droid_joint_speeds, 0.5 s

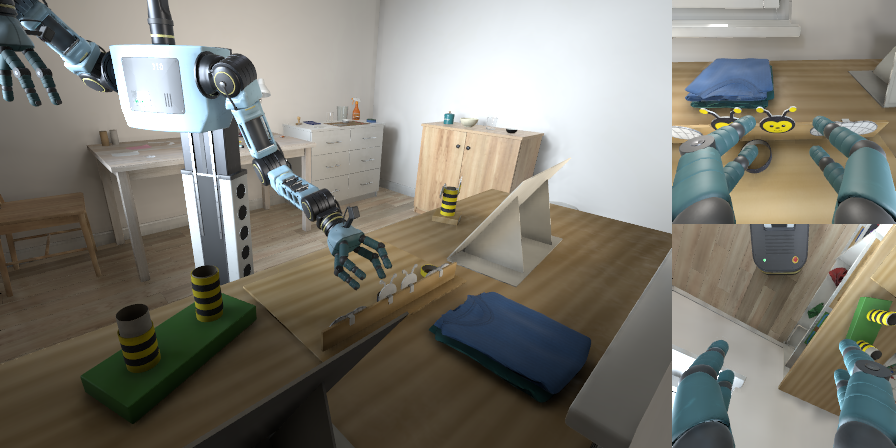R joints 130 1 -114 67 -45 88 146, 474 29 425, 0 0 -100, 0 100 0, 112, tips 19 -66 131, 19 66 131, -19 66 131, -19 -66 131. L joints -20 8 51 97 4 -28 107, 303 693 86, 50 75 -44, 83 -56 0, 58, tips 19 37 131, 19 -37 131, -19 -37 131, -19 37 131. Torso joints 740. Base. Camera 959 823 478, -88 -28 -39, -32 95 3

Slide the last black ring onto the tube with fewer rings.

[0.00, 0.00, 0.00, 0.01, 0.00, -0.01, 0.00, 0.00, 0.000, 0.000, 0.000, 0.000, 0.000, 0.000, 0.000, 0.000, 0.000, 0.000, 0.000, 0.000, -0.01, 0.07, 0.03, -0.24, 0.05, 0.21, 0.00, 0.48, 0.000, 0.000, 0.000, 0.000, 0.000, 0.000, 0.000, 0.000, 0.000, 0.000, 0.000, 0.000, 0.002, 0.000, 0.000, 0.000]
